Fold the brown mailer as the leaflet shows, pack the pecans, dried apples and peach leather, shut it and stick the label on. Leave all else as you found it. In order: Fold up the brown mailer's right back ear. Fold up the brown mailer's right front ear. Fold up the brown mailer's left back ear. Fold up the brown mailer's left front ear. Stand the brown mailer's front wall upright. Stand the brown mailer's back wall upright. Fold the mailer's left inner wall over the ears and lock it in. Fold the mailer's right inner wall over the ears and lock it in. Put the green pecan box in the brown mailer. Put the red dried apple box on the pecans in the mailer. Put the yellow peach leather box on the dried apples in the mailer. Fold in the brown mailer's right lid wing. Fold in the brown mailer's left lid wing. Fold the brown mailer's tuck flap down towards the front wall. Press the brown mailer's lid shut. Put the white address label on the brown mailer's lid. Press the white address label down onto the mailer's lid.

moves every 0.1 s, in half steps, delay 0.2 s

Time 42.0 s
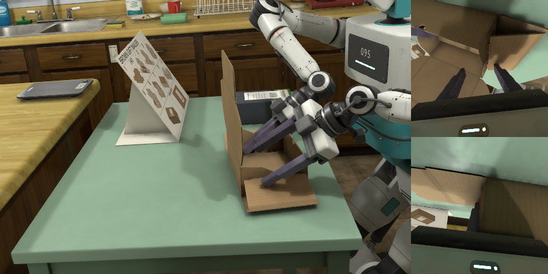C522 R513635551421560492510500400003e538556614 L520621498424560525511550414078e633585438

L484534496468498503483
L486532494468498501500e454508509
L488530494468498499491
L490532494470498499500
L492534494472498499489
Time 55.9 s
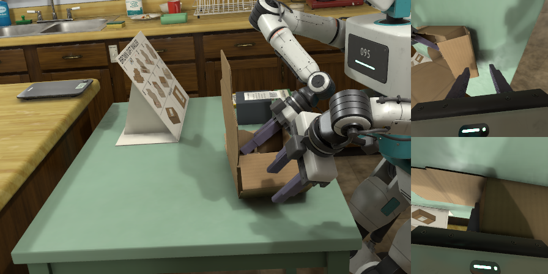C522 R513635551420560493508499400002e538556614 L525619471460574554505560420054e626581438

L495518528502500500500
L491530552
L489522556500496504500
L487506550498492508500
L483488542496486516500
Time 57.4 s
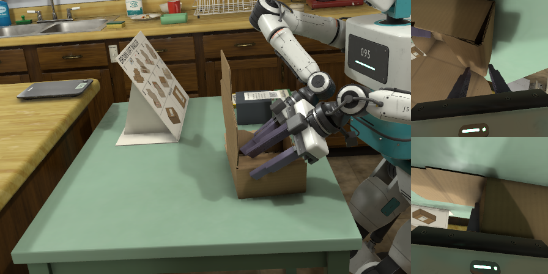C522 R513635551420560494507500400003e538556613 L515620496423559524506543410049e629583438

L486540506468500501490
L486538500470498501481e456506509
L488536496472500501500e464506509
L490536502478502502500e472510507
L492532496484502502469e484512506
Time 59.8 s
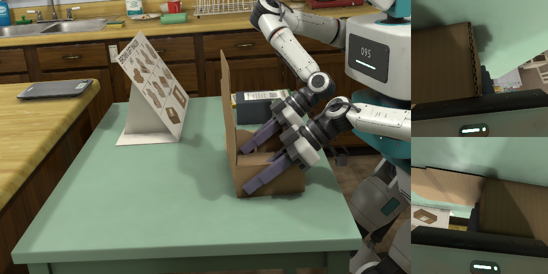C522 R513635552420560494507500400003e538556613 L511633495419559495506499400010e613586441

hold
R500516496500498496532 L492536500502500506490
R500506496500500496500 L492530500
R500502496500502496500
R500498496500500494500
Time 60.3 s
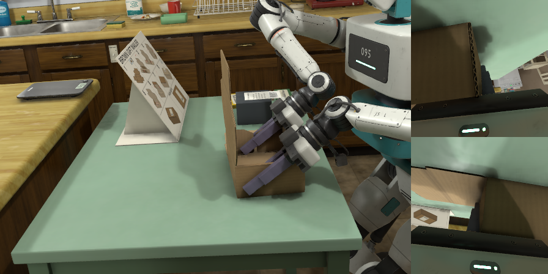C522 R513635552420560495507500400002e538556613 L511634495420560495506499400010e613586441

R500476500502500484500 L492528498
R506456500503500472500
R508444500501500466500
R510442500503500464500
R510444504503500464500 L492528496500498508500
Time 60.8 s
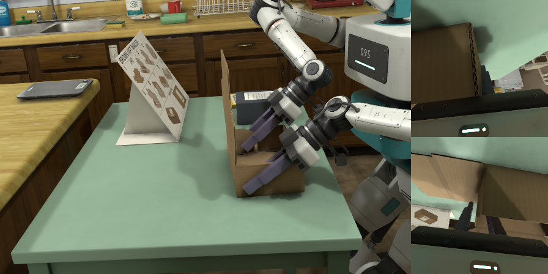C522 R514630552428569496506500400035e538552619 L511634495420560496505500400009e613586441

R510450512503500462465
R511470542503500462500
R513492570501500464500
R510516588501500466500
R506532596503500468500
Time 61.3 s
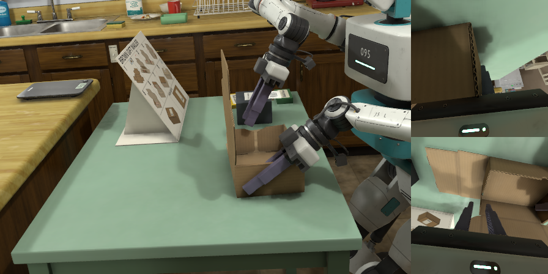C522 R518615557456590497506500400024e539548633 L511634495420560496505500400009e613586441

R504540600505500470500
R504542600505500470500
R502544598503500470500e518536582
R502548590503500472500
R503554562502502480500
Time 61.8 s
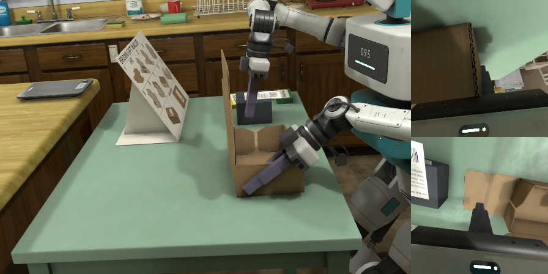C522 R520623583484599498507499400000e539558659 L511634495420560496505500400009e613586441

R499556532502502488500
R498538512
hold
hold
hold
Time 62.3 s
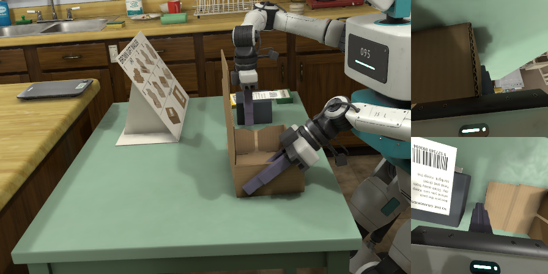C522 R521635598500600499506499400000e542566670 L511634495420560496505500400009e613586441

R506516498502502500500
R514528498502504500500
R510522488
R502508480
R498496480496500498500
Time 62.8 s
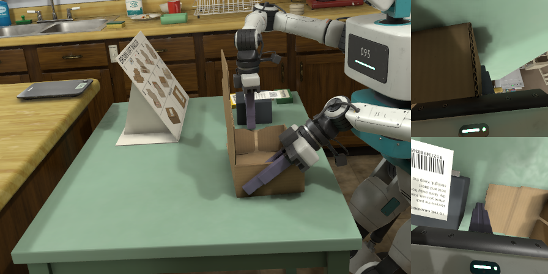C522 R523638598500600500504500400000e542567670 L511634495420560496505500400009e613586441

R498488484492500498500
R498478484480500500500
R498472480470500499500
R498468478462500497500
R499464474460500497500
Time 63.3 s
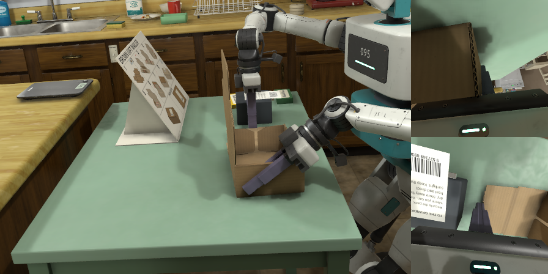C522 R523636597500600496504496400000e543568672 L511634495420560496505500400009e613586441

R499462470460500499500
R499462466460500499500e535512543
R499466464460500497500
R499470464462500497500
R499484460462500497500
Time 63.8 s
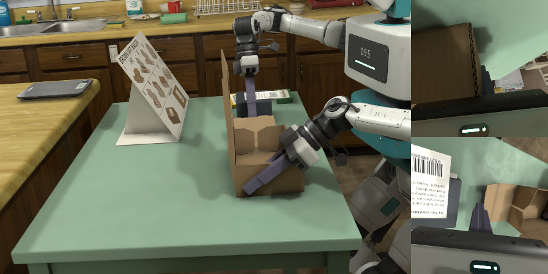C522 R523626592501593462503462407000e552572685 L511634495420560496505500400009e613586441

R499498458464500499540
R499502460474500499540
R499502462486502502540
R497502460494510510540
R493496458498520520540
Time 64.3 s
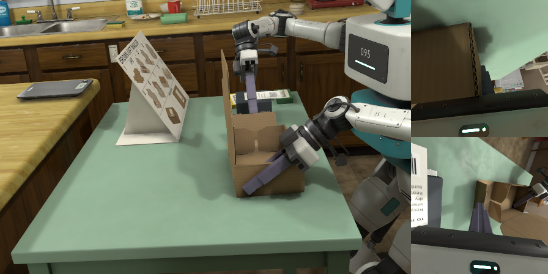C522 R524621582502576435503435424000e558578691 L511634495420560496505500400009e613586441

R489496450499524526520
R487502442499524528500
R485502440499522526500
R479496440499522524500e451480441
R475492445503522526500e448478425
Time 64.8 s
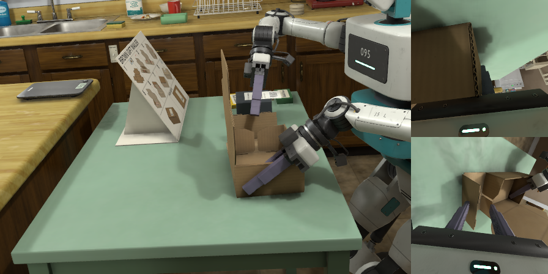C522 R523621570477572435503434425056e553575687 L511634495420560496505500400009e613586441

R473488453507522526500e450476413
R473488459511522526500
R473494461513522528492
R473502463515520528500
R475508467517518526500
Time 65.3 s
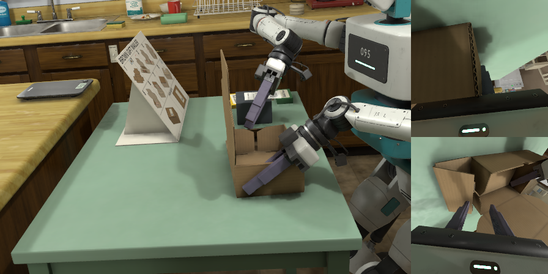C522 R517618556447566447503439421056e539569665 L511634495420560496505500400009e613586441

R478516480522514522500
R484522492526510517500
R486524496530506513500
R488526496534502509500
R488528496534502507500
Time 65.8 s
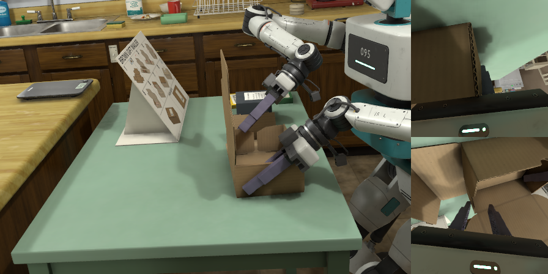C522 R512620549426560468503456410048e533564638 L511634495420560496505500400009e613586441

R488528498534502507482
R490528500532500507500
R490528504528500507500
R490526508522502506500
R492522508518502506470
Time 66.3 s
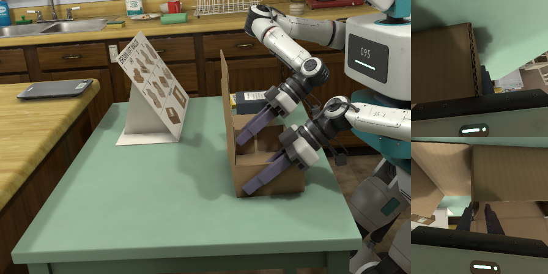C522 R509627549421560488504486401030e534562621 L511634495420560496505500400009e613586441

R496514508510500504500
R500510504
R502506500500496498500
R502504502
R502500500
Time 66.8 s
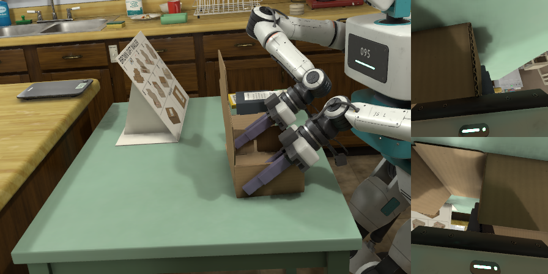C522 R508630552418557498502500400002e535563616 L511634495420560495506499400009e613586441

R500498500
hold
hold
R498500498
hold
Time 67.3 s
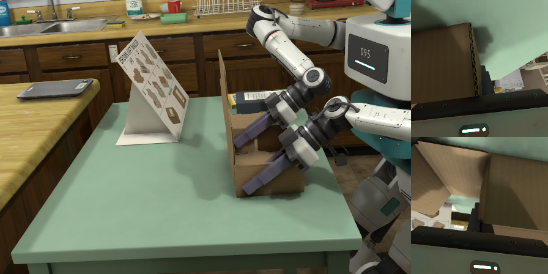C522 R508630552418557497504500400002e535562617 L511634495420560496505500400009e613586441

R498500498500500500540
R498500498500500500540
R498502498498500500540
R498502498498500500540
R498502498500500500540
R498502500500500500525
hold
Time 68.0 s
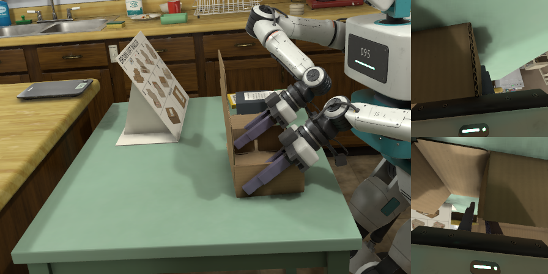C522 R508630552418557497503499400036e535562618 L511634495420560496505499400009e613586441

hold
R498500498502500496500
R506484500502500486500
R516466500501498474500
R522456500501498466500
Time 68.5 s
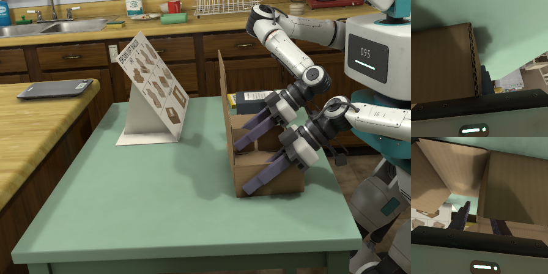C522 R509629552419559497504500400050e535562618 L511634495420560496505499400009e613586441

R522454500501498464500
R522456514499498464500
R521464534497498466500
R517478562491498470500
R514492584487498472500
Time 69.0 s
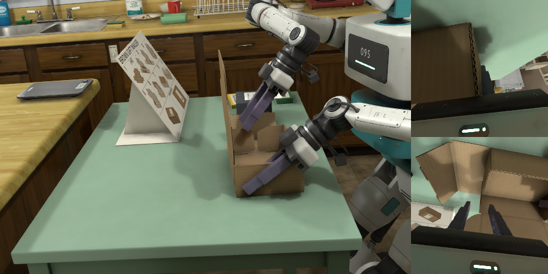C522 R515616555442581495505498400050e536555629 L511634495420560496505500400009e613586441

R514496596487498472500
R514500590487498474500
R511522558490498482500
R506544520496500490478
R500552494500500494500
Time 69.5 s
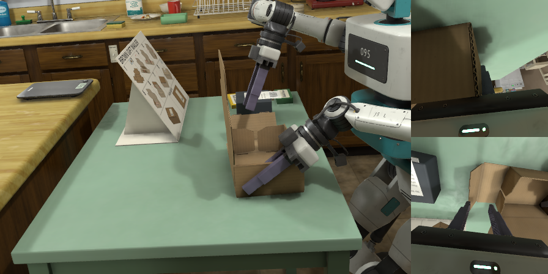C522 R520614578463591483506484402050e540561661 L511634495420560496504500400009e613586441

R498550484
R498532488
R498512494
hold
R498502498500500500472
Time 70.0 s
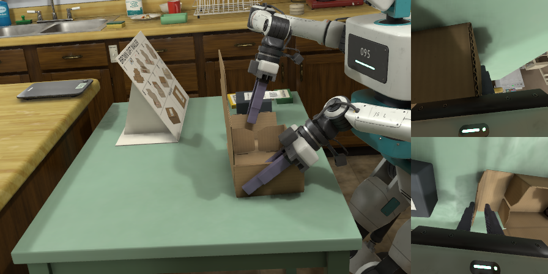C522 R521624577467593482505483402028e539567664 L511634495420560496504500400009e613586441

hold
hold
hold
R498500494
R498488492502498500500
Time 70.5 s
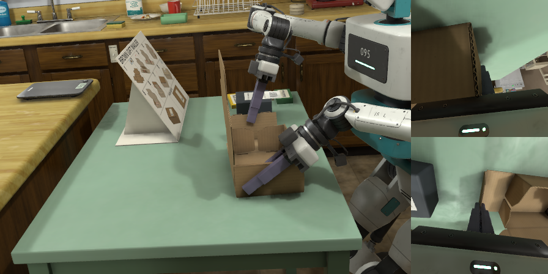C522 R521624577467593483505483402002e539567664 L511634495420560496504500400009e613586441

R498476488506498500500
R498464478512498500500e493462454
R501454470518498500500
R501450458522498502500
R501452450522498502500
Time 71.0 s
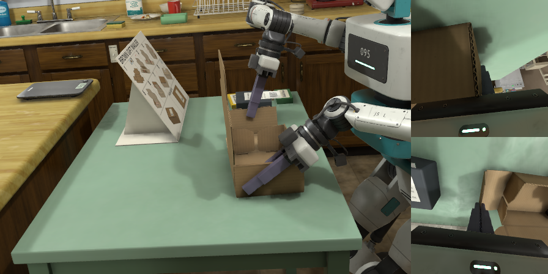C522 R521618575466594491504492400002e538562657 L511634495420560496504500400009e613586441

R501458440522498502500
R501466436522498502500e518454392
R503476432520496502500e532446395
R503486434518496502500e542450401
R501494438516496502500e544464407
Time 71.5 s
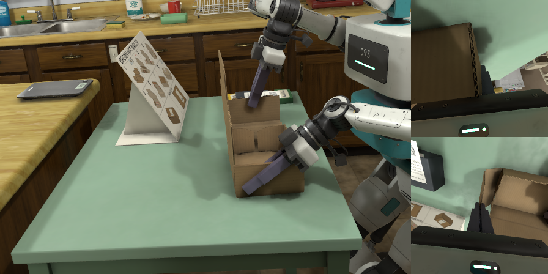C522 R521606562466593516504518402002e539549629 L511634495420560496504500400009e613586441

R501500446514496502540e540478421
R501504466506496502540e523490456
R500504484498496502540
R498506494496496502540
R496504496498498502540
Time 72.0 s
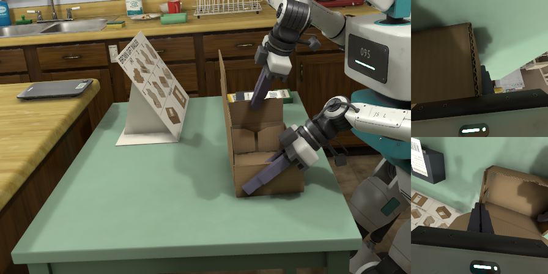C522 R522604551465589529504532405002e549541606 L511634495420560497504500400009e613586441

R496502498498500502535
hold
hold
hold
hold
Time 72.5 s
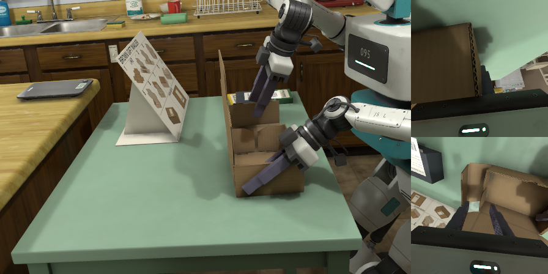C522 R522605550464589527505531405064e549541607 L511634495420560496504500400009e613586441

R496500502498500498500
R495488526484500498500
R495476554470500497500
R492476578462500497500
R492486586462500497490
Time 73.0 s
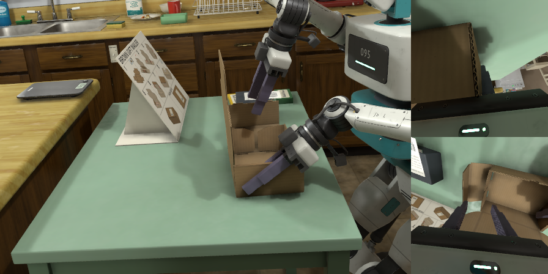C522 R522603554464591519505523403064e547540612 L511634495420560497504500400009e613586441

R494498590462500497500
R494508590464500495500
R490524582464500495500e529560657
R489538566464500495500
R491550540464500495500
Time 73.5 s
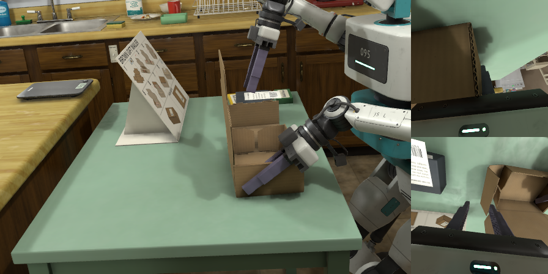C522 R520601578466593484506485401054e546545659 L511634495420560496504500400009e613586441

R492558516464500497500
R492560492464502497500
R492554478466502497500
R494534482478500498500
hold
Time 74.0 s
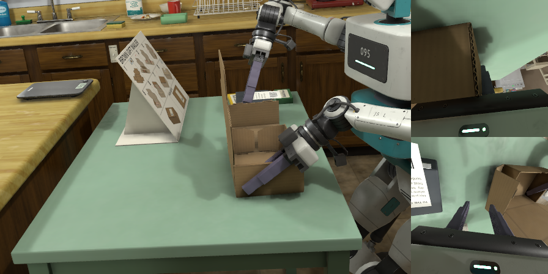C522 R519615584468582453505452412054e556565687 L511634495420560497504500400009e613586441

hold
hold
R503518470488504500500
R509532442476508501500
R507532438478506504500
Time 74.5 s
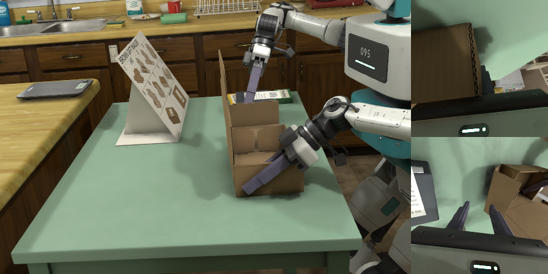C522 R518618582468578447504445417054e558570690 L511634495420560496504500400009e613586441

R501522444484504504500e474510477
R495510446492504506500e465498461
R491498448498506508494e459492451
R487488452506514514500
R483480458514518522500
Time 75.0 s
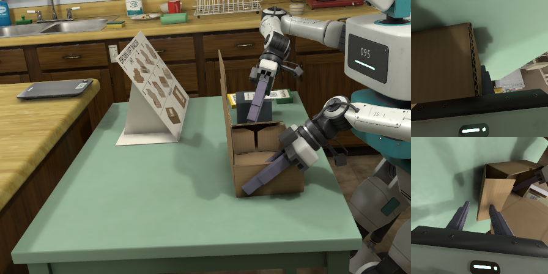C522 R520623566462568437503433426054e551573684 L511634495420560496504500400009e613586441

R479478458515520526500
R475484459513520526500
R475494459513520526500
R477504462515518526500
R481514470522512520500
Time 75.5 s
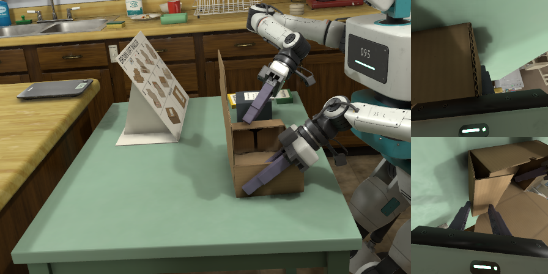C522 R515618555438563453503443418049e538567661 L511634495420560496505500400009e613586441

R482522484528508515500
R484526492532504511500
R486530494534502509500
R488530494534502507500
R490530494534502507481
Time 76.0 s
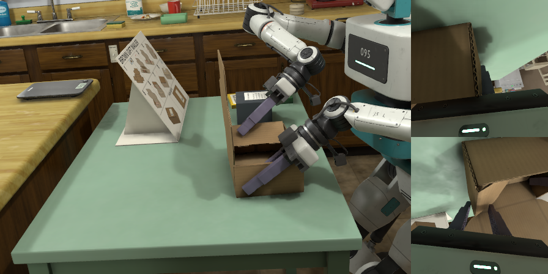C522 R511622549424560474503464407049e534562635 L511634495420560496505500400009e613586441

R488532500532500507500
R488530504528500507500
R490528508522500506500
R494522508518500506500
R496516506510500502468
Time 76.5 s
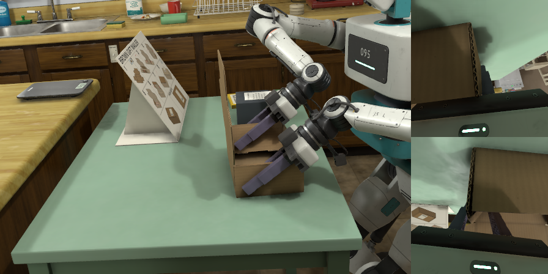C522 R509629549419559493504493400039e535561619 L511634495420560496505500400009e613586441

R496512512
R496506506
R496502500
R496498500
R496496498
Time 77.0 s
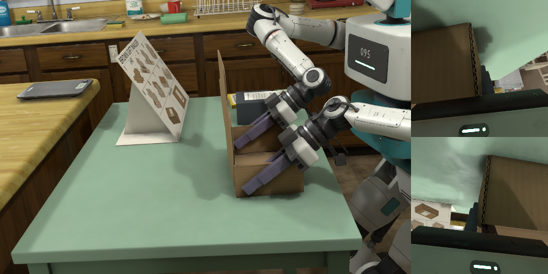C522 R508631552418557496505500400009e535561618 L511634495420560496505500400009e613586441

R496496498
hold
hold
hold
hold
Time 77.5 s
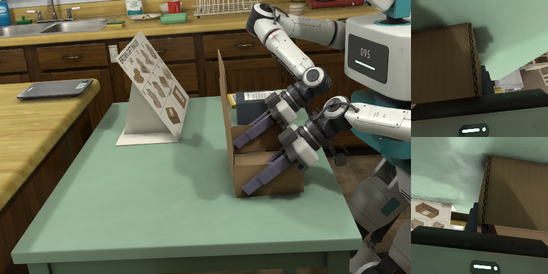C522 R508630553418557497504500400008e536561617 L511634495420560496505500400009e613586441

hold
R492514498498500500507
R488526496498498500500
R490532498
R490540498
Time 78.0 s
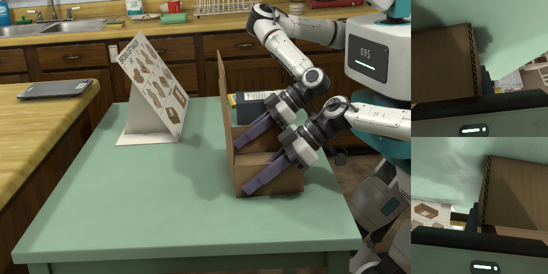C522 R508631552418557495505499400009e535561618 L511634495420560495506499400009e613586441

R494542498500500498507
R492544498
R492544498
R490540498502500506507
R490540498
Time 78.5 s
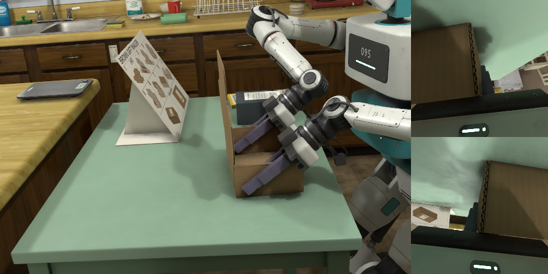C522 R508633552420560496505499400010e535563618 L511634495420560495506499400009e612586441

hold
hold
R488522498500498512530 L496524498500500508500
R486508496 L496520498500500506500
R486496500 L496516498
R488490500 L496514498500500504500
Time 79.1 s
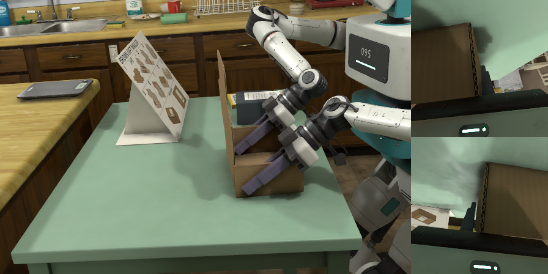C522 R508634552422562494506499400031e535563619 L511634495420560495506499400009e612586441

R492492500 L496510498500500502500
R498490500502502504500 L496506498
R510474502502500490500
R520456502501500474500
R526446503501500466500
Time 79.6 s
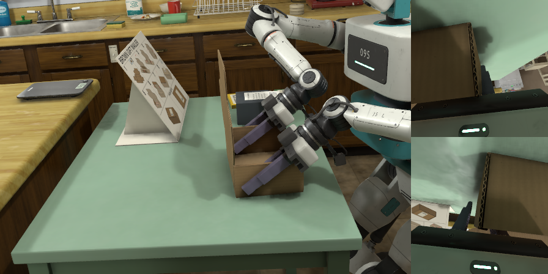C522 R507631552419558495506500400040e535561618 L511634495420560496505500400009e612586441

R528444503503500464500
R532444509501502464500
R534450521499508464500
R535470545493518472500 L498506496
R539490567488526482500
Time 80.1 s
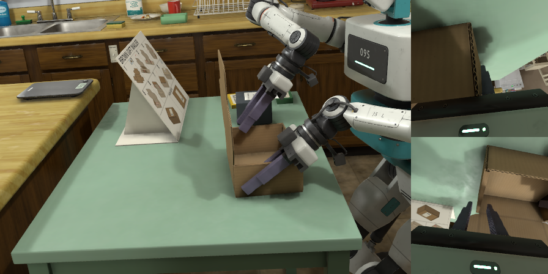C522 R514617553440580496505499400040e537553628 L510634495420560496505500400009e612586441

R538498577486530486500
R538500579486532486500
R536502581488534486500
R534500581488534486500
R532500581486532484500e524506583
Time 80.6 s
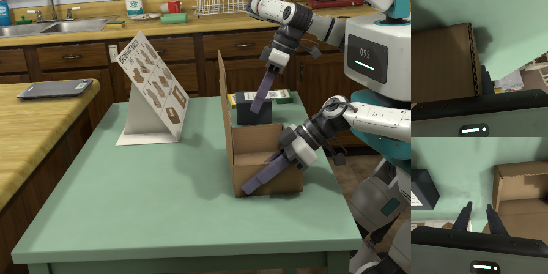C522 R524612570456590498481489402040e538553645 L510634495420560496505500400009e612586441

R530502583486532484500
R528502581488534486500
R526502579488532486500
R524502579488532484500
R524502579488532484500
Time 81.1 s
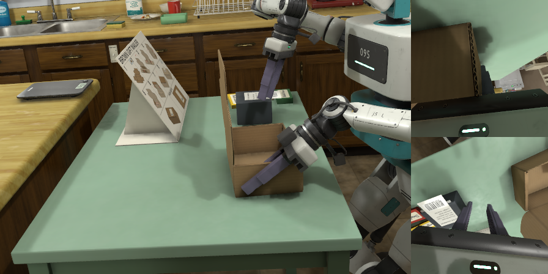C522 R533612593468595498450482415040e545556668 L510634495420560496505500400009e612586441

R524500577488532486500
R522500574488532486500
R522502574488532486500
R524502577486532486500
R524500577486532486500
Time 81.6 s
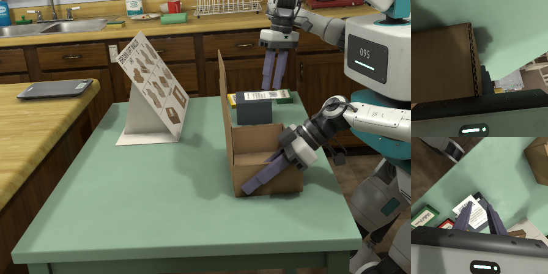C522 R540612614481598493425481437040e560566691 L510634496420560496505500400009e612586441

R522500576488532484500
R522500578488532484500
R524502579488532486500
R524504579488532486500
R524510579488530486532
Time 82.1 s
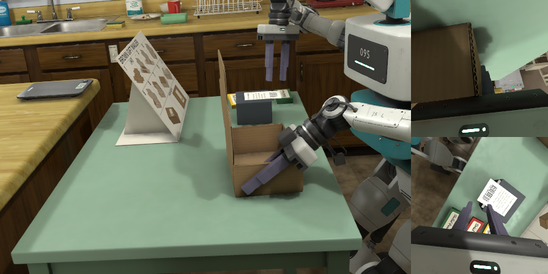C522 R547612636491598484407486465040e584578706 L510634496420560496505500400009e612586441

R526528579488530486500e592552508
R524548575488530486500e594544500
R519556558490524490500e586520494
R515552540496516492500e574498496
R508532522500508496500e540492497
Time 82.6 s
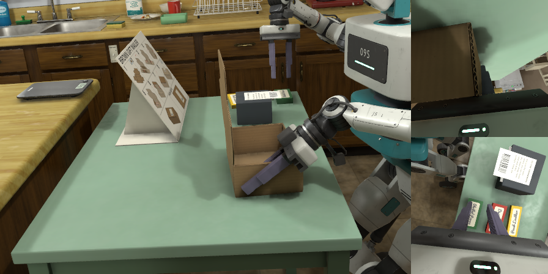C522 R554618657498596473400496495050e611591710 L510634496420560496505500400009e612586441

hold
hold
hold
R500500500500500500500
hold
